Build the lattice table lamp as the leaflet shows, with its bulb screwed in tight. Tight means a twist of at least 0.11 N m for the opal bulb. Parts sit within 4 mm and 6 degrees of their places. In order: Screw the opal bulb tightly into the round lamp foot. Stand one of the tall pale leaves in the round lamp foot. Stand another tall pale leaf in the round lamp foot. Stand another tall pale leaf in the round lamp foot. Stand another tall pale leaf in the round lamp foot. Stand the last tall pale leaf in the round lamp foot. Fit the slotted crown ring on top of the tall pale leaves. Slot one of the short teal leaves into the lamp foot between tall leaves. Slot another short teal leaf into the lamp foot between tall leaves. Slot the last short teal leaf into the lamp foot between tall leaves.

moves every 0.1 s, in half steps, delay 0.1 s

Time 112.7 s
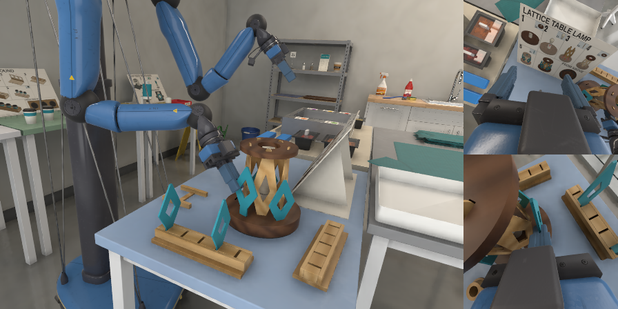C518 R511579415551569449430500429003e402534440 L559512517564576485477500403094e471527538

R498512499
R498510499
R500510500
R500510500
R500510500
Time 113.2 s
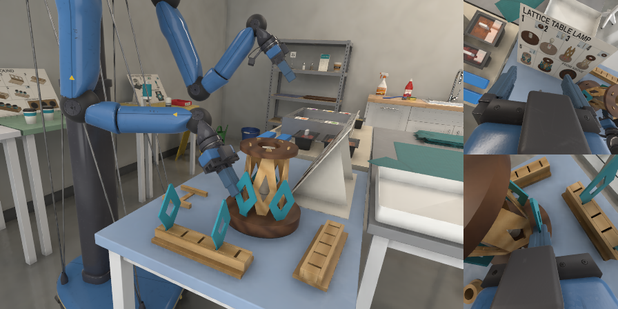C518 R511582415551569449430500429003e402534440 L559512517564576485477500403094e471527538

R500510500
R500510500
hold
hold
hold
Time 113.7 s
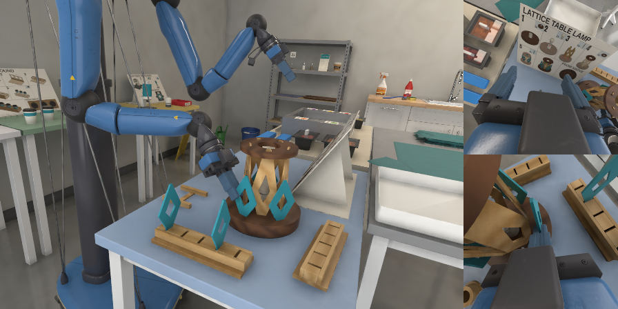C518 R511584415551569449430500429003e402534440 L559512517564576485477500403094e471527538

R498502499502500501510
hold
hold
R500500500
R499496504
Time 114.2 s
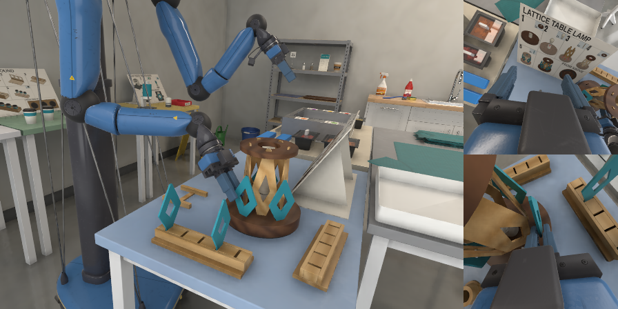C518 R511585415551570450430500429013e402534440 L559512517564576485477500403094e471528538

R487482513
R478468520
R478466516500498500500
R482468502500494500500
R487462483499484502500
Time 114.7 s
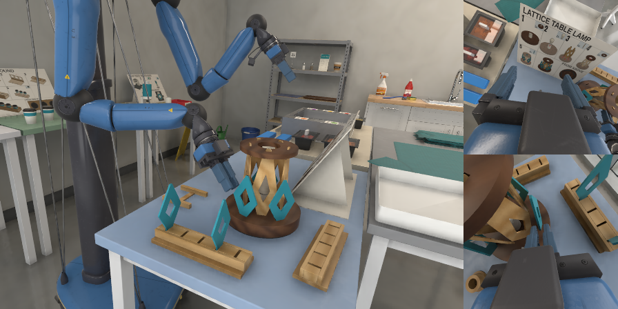C518 R507577418552570451431500427013e397534439 L559512517564576485477500403094e471527538

R487456462501476503500
R491452444501468503500
R493448432501464503500
R495450427501462503515
R498454425499460502500
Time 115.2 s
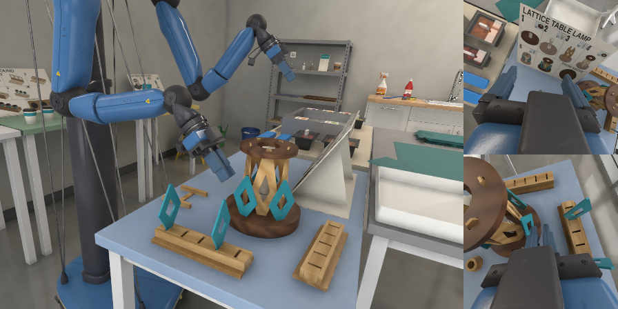C518 R504564402563572470456500410013e394533449 L559512517564576485477500403094e471528538

R500458426499458502500
R500464426499450502500
R496474425500442500500
R486498428501430496500
R478526434501420492500
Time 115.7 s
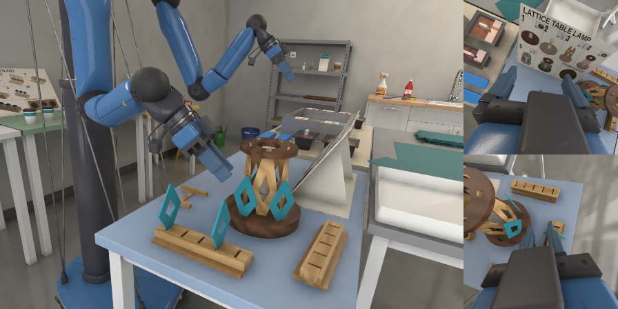C518 R503557382570572505506501400028e414535440 L560512517564576485477500403094e471528538

R476538439501422490500
R475538441503430491500
R476538446503436491500
R480536459504442493500
R484536472504448495500
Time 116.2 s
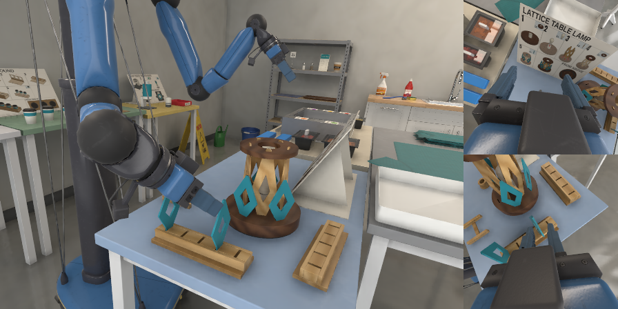C518 R496568367558564551566500425028e428528410 L559512516564576485477500403094e471527538

R485534476503450497500
R489532488503458497500
R497528503503468499500
R501520511502478501500
R502510507500488500500
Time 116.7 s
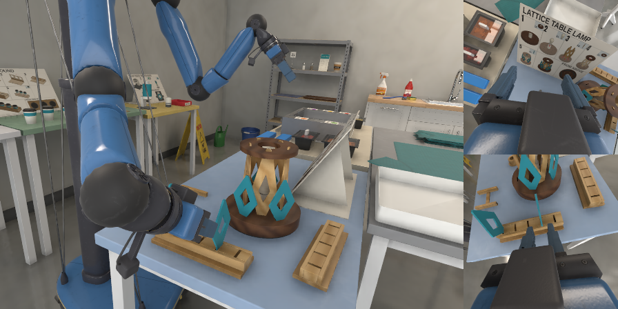C518 R494576365538560571588500453028e438517392 L559512516564576485477500403094e471528538

R501504504
R499502502499498502500
hold
hold
R509516518
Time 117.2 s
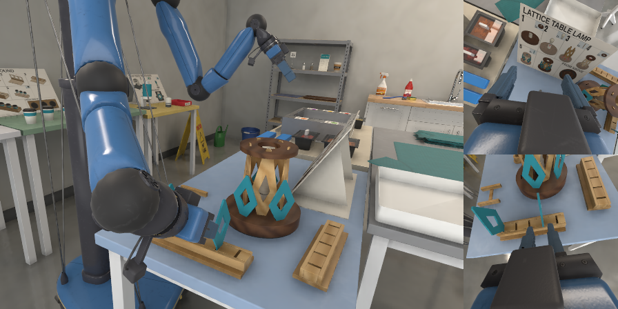C518 R494576365536560571589500455028e439516391 L559512517564576485477500403094e471527538

R518530535
R518532540
R514526532498502499472
R509514518
R503504505500500500500
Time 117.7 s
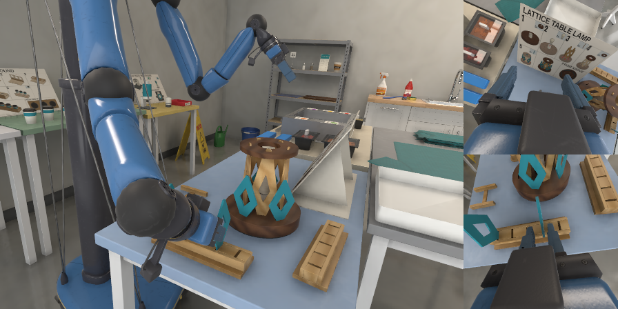C518 R498583374536561571589500455023e439519397 L560512517564576485477500403094e471528538

hold
hold
hold
R498496499
R500478500
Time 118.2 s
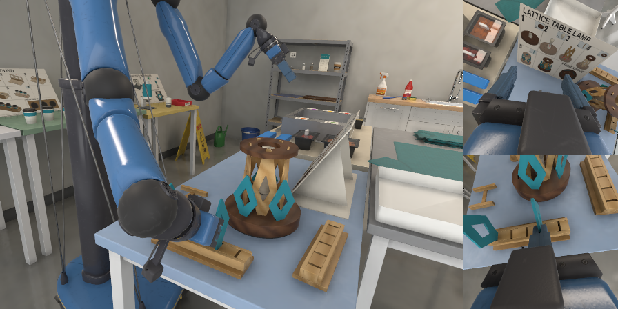C518 R498583373536560571589500455003e440519396 L560512517564576485477500403094e471528538

R499460502
R501462509
R504472518
R511482542500500500500
R515484568497500501500
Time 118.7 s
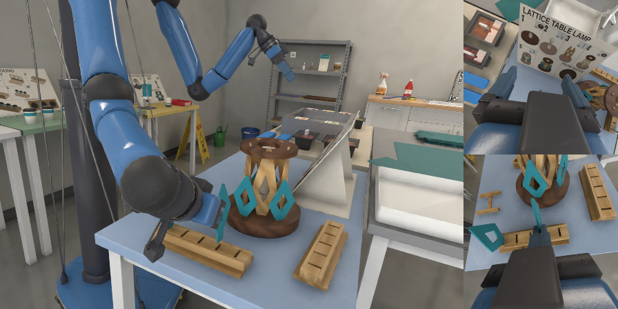C518 R500575378536561571589500455003e437524403 L559512517564576485477500403094e471527538

R511484592497500501500
R502482606497500501500
R492482611
R487486607
R499498603503498499500
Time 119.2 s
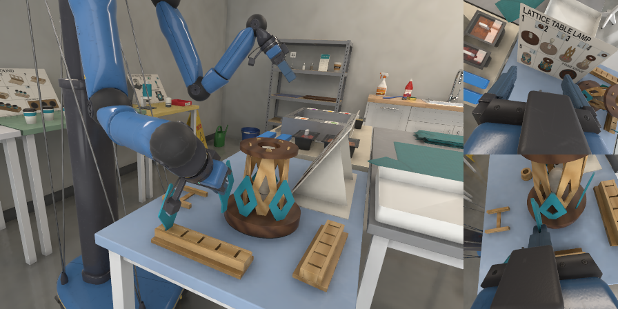C518 R500571406535564569589500455003e427533426 L559512517564576485477500403094e471527538

R516508596505498497500
R531514584505500497500
R537518572505500497500
R530514548
R521510526
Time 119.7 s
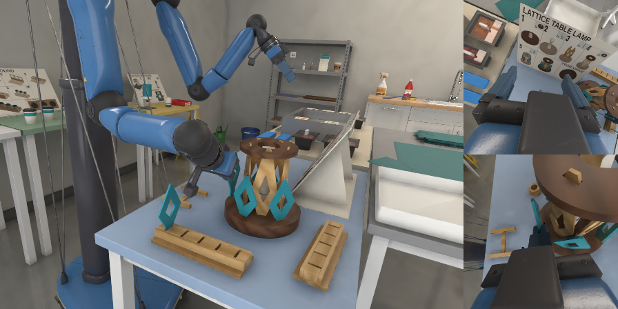C518 R507574427535561571590500456003e423534434 L560512517564576485477500403094e471527538

R513506513
R507502504
R504500501
R502500501
hold
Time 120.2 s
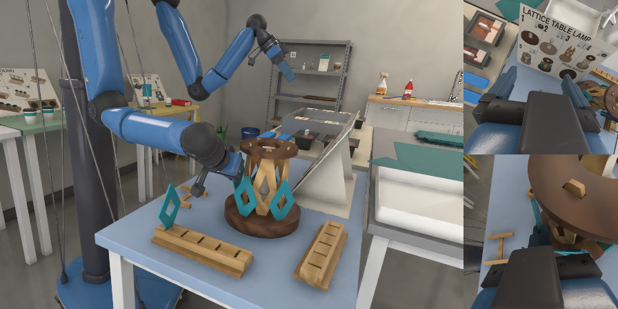C518 R509575429535561571590500455003e424534434 L559512517564576485477500403094e471527538

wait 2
R500502500
R500504500
R500506500
R500508500
R500510500
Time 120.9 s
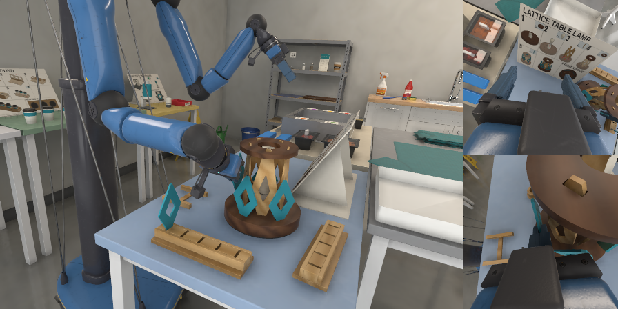C518 R509576429535561571590500455003e424534434 L559512517564576485477500403094e471527538

R499510502
R499510502
R500512500
R500512500
R500510500
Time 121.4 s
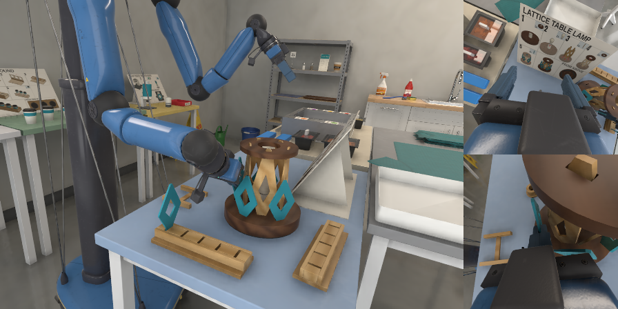C518 R509579429535561571590500455003e424534433 L559512517564576485477500403094e471527538

R500510500
R500510500
R500510500
R500510500
R500506500
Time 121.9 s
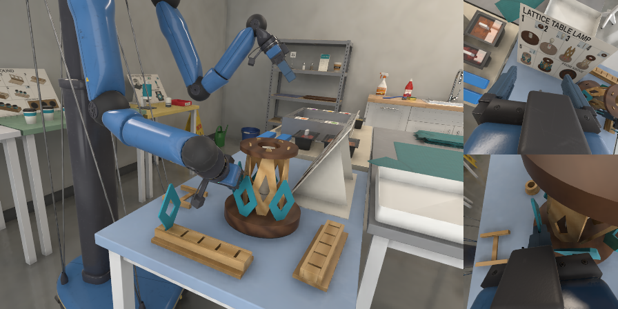C518 R509582429535561571590500455003e424534433 L559512517564576485477500403094e471527538

R500502500
hold
hold
R500502500500500500510 L485512476501512498500
R499500497 L467528449499526497460
R491486482 L451540427497536495460
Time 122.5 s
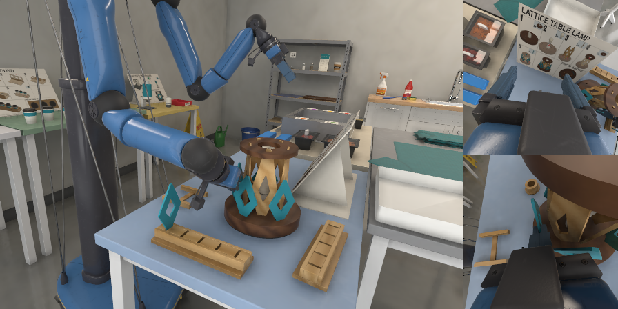C518 R509583429536560572590500456003e424534433 L557514513563575481471500404094e467529538

R482472465 L440548410497544495460
R479462455500504500500 L433552404497546495500
R481458456499508502500 L431552403495546496500
R481448451497516501500 L431552403495548496460
R481438443495526503500 L431552403495550496461
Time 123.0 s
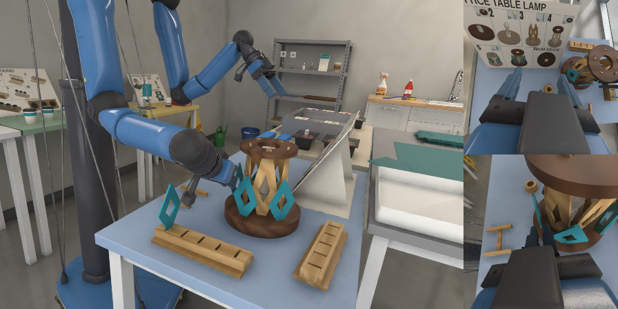C518 R505574419539561569587500451013e423534432 L540527488553572455435500424060e449534540

R479430430494538504500 L429554402495550496500
R479426417494550506515 L429554404495550496500
R479428406494564506500 L427554404494550498500
R477436397496572507500 L427552404494550498500
R478446389497580508500 L429552404494548498500
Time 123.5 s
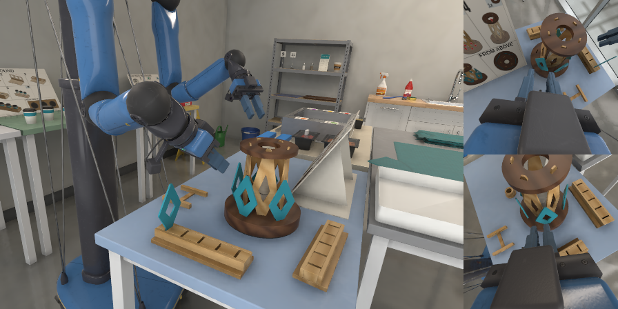C518 R499555396562567541556500417017e417535436 L520542462528568432408500462028e443535541

R478454383497586508500 L430552407494546500500
R479462379497588508500 L430552407494544500500
R483468374499588508500 L430554407494542500500
R486472371500590506500 L429554409494538500500
R490472374500588506500 L429554409496536501500
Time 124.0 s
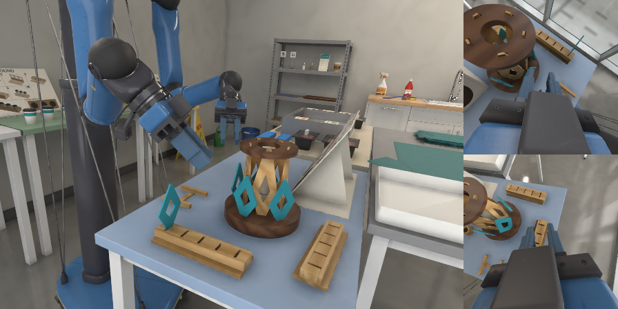C518 R493543364568572485478500402028e417535434 L500557436498564423400500502028e446534536

R494472386501582504500 L431552409496536501500
R496476404501572503500 L433552410496534501500
R496480431501554503500 L439550418497532501500
R496484456501538503500 L450544430497530501500
R496490475499522502500 L464532450497524501500
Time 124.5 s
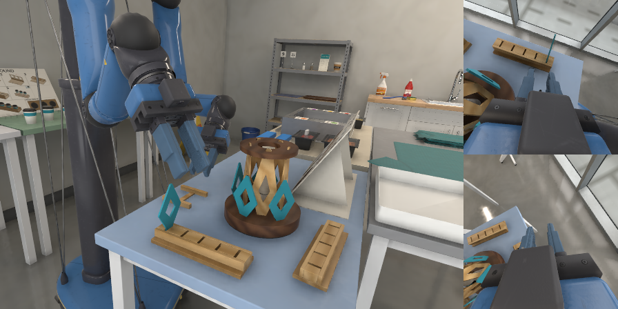C518 R490537338543575450424500435028e426533424 L482572413473561426406500534028e453530520

R497496491499510502500 L479520470497518501500
R499498497500504500500 L489510484498510499500
L496504492500506500500
L499502497500502500500
hold
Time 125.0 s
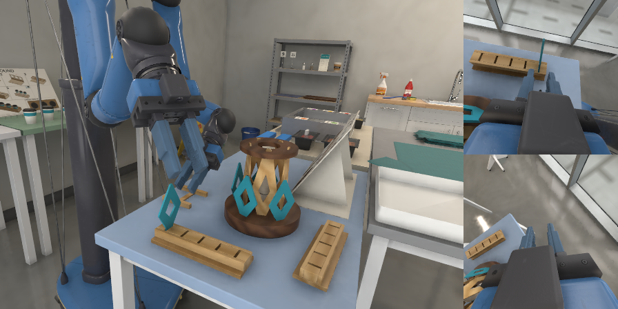C518 R490536336539575447419500441028e426533423 L477576406464560429411500545028e456527514

hold
hold
L491514482
L482530465
L481530462
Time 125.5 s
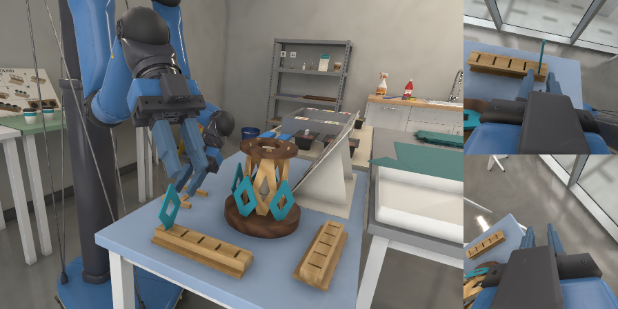C518 R490536336539575447419500441028e427533423 L475580403464560428411500545028e457525511

L485524470501500498472
L491514484
hold
hold
hold
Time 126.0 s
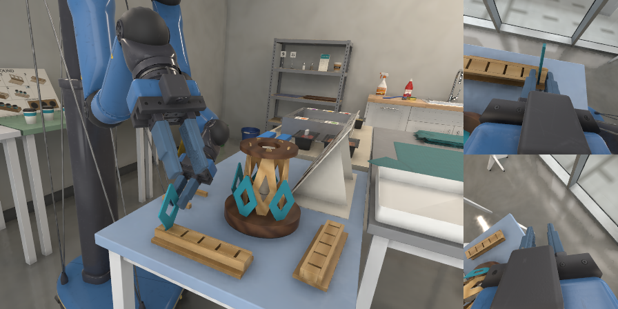C518 R490536336539575447419500441028e426533423 L473583399464560429411501545007e457523507

L500500500
L501496498
L501474498
L500446500
L504432508
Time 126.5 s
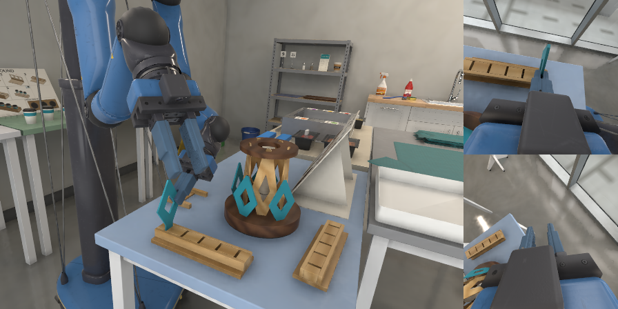C518 R490536336539575447419500441028e426533423 L473577398464561429411500545003e456524509

L515424513
L531414527499502502500
L546406539
L559406549497502503500
L568412556
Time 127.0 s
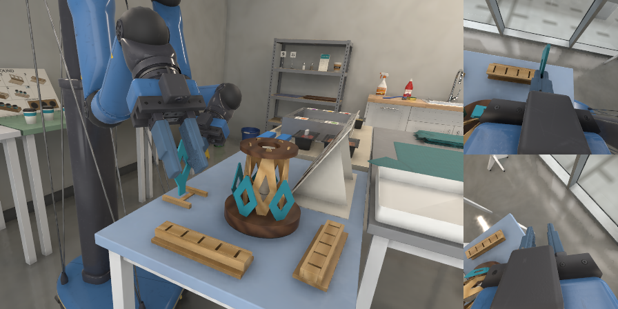C518 R490536336539575447419500441028e426533423 L483554407464560428411500545003e459526514

L575418559497502501500
L579422560497500501500
L580426558
L582432557497498501500
L585436556497496501500
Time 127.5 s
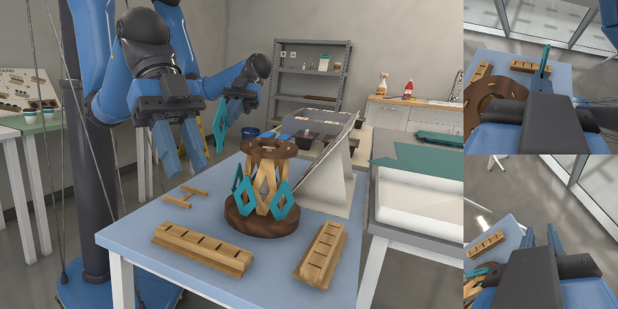C518 R490536336539575447419500441028e426533423 L505533423464558427410500545003e469523517

L589438555497494501500
L597442551497490501500
L602450547497486501500
L609468541500480500500
L611492533500474500500
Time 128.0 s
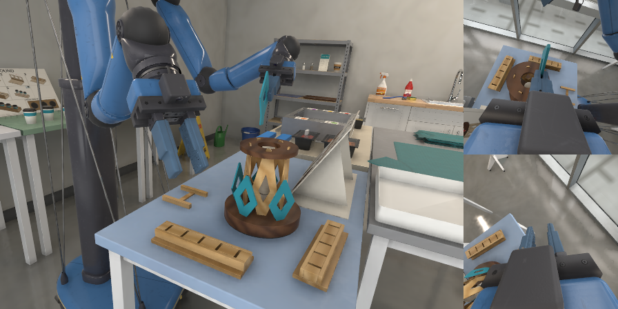C518 R490536336539575447419500441028e426533423 L532519437472556422406500534003e484516519

L603530520500472500500
L592564510503470499500
L573588501504470499500
L556604496505472497500
L539618492503474497500
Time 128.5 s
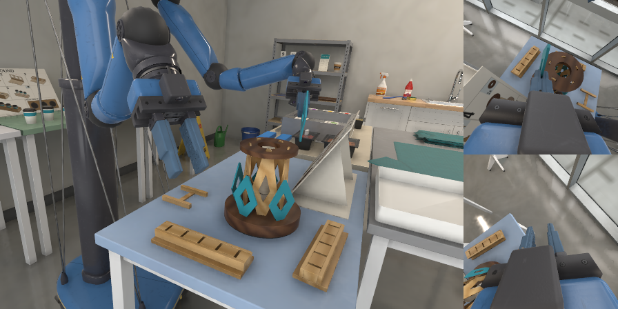C518 R490536336539575447419500441028e427533423 L555537439493558419400499509003e488514521

L525624489503476499500
L507626485504476499500
L491618484504478499500
L469598485503482499500
L456572485503486499500
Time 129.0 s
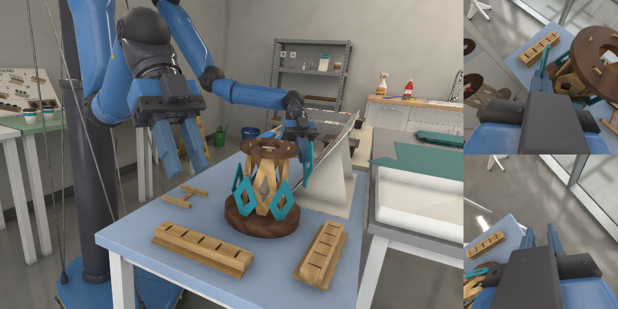C518 R490536336539575447419500441028e427533423 L556568435509560420401499489003e482518520

L457546490503490499500
L465524492500494500500
L476512496
L488506498
hold
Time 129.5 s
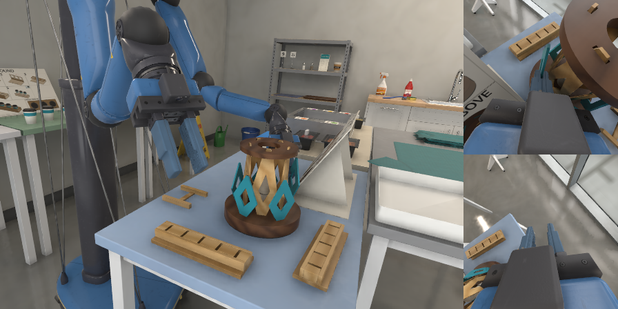C518 R490536336539575447419500441028e426533423 L548575434513560421401500483003e475523522

hold
hold
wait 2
L500500500
L501504503
L501506503
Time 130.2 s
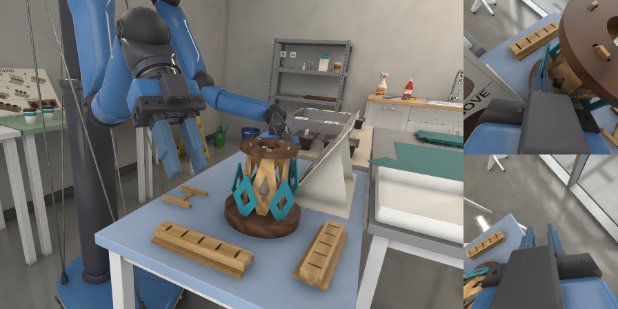C518 R490536336539575447419500441028e427533423 L548575434513560421401500484003e475522522

L500508500
L500510500
L499512502
L499512502
L500510500
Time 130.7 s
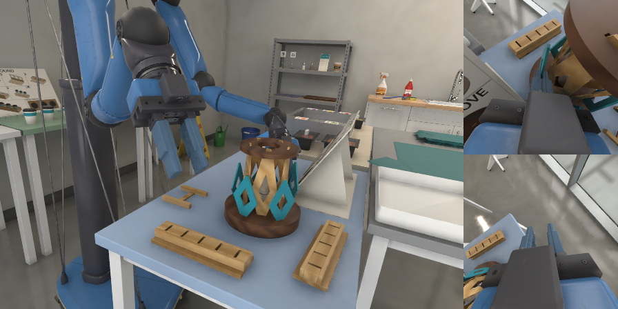C518 R490536336539575447419500441028e427533423 L548578434513560421401500484003e476522521

L500510500
L498512499
L500510500
L500510500
L500510500
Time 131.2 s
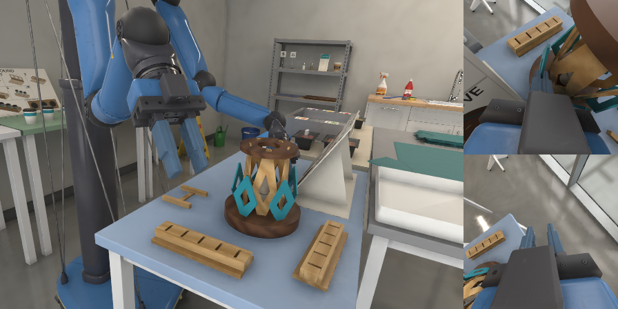C518 R490536336539575447419500441028e427533423 L548581434513560421401500484003e477521521

L500508500
L499506502
hold
hold
L500500500500500500510
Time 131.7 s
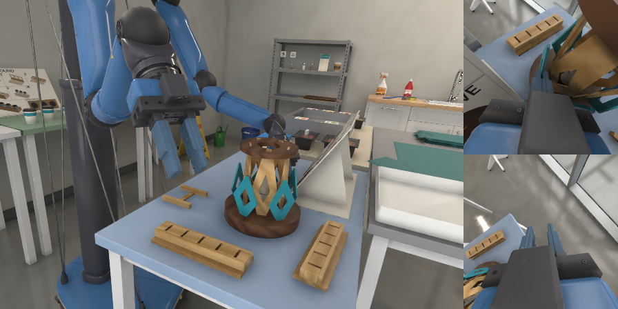C518 R490536336539575447419500441028e426533423 L548583434513560421401500484003e477521520

hold
hold
hold
hold
hold
L499498504
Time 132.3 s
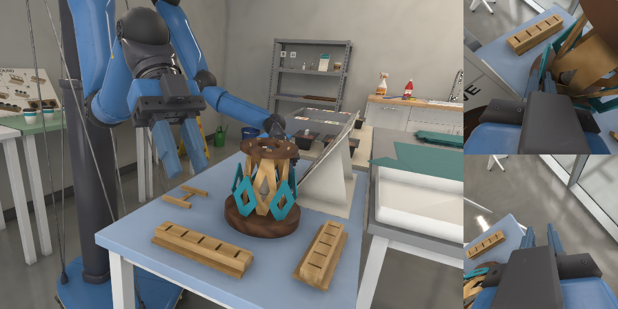C518 R490536336539575447419500441028e427533423 L549583434513560421401500484013e477521520

L497488516
L494478530
L499476535503498499500
L504480537504494499500
L516480554508488503500
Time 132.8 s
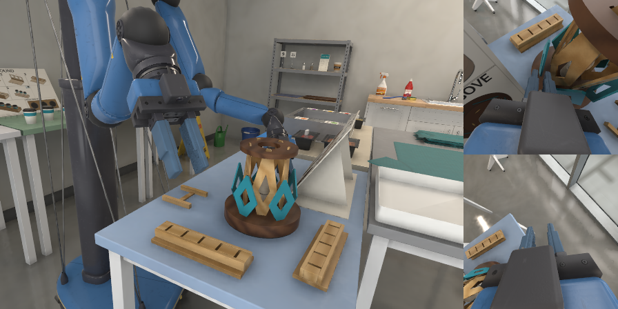C518 R490536336539575447419500441028e426533423 L548578441515561422402500481013e472525526

L526478574511484504540
L528476579513484504540
L525480576513484504540
L519484561511486504540
L513490542509490503533
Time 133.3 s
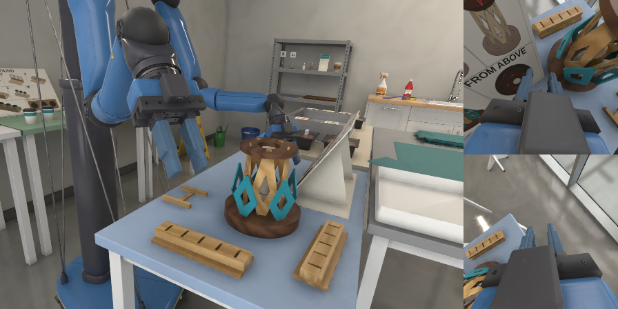C518 R490536336539575447419500441028e426533423 L555572461523570433406500467047e468528532

L506494519506494502500
hold
hold
hold
hold
